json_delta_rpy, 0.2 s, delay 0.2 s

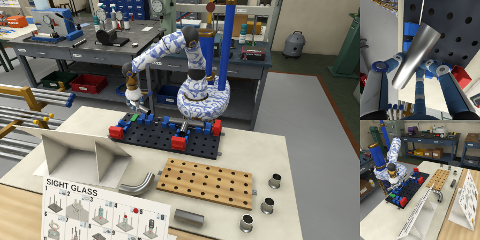R 357 -287 120, -13 -5 -99, 94 -33 -11, 24, tips 0 -45 152, 7 3 147, -7 3 146. Base. Camera 1297 224 818, -77 -21 -60, -25 97 -1

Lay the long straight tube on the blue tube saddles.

{"arm": {"position": {"x": -3.5, "y": 38.9, "z": -14.5}, "rotation": {"roll": 2.3, "pitch": 1.2, "yaw": 6.7}, "grip": 0.07}}
